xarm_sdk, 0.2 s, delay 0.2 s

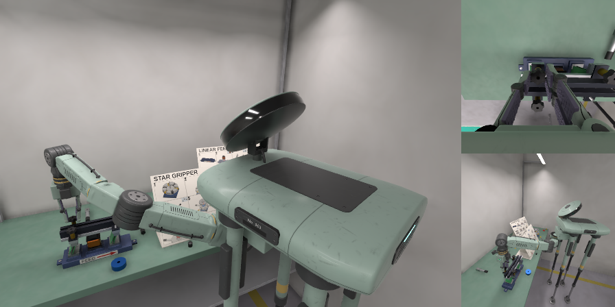R 700 410 1025, 1 0 -100, -25 -97 0, 26. Base. Camera -290 526 1580, 69 -64 -33, -68 -74 3
arm.set_servo_cartesian([700.1, 410.1, 1024.8, -180.0, -0.4, -14.7])
arm.set_gripper_position(187)
base.move(0.0, 0.0, 0.0)

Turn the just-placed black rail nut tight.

arm.set_servo_cartesian([699.2, 409.6, 1024.8, -180.0, -0.4, -39.3])
arm.set_gripper_position(3)
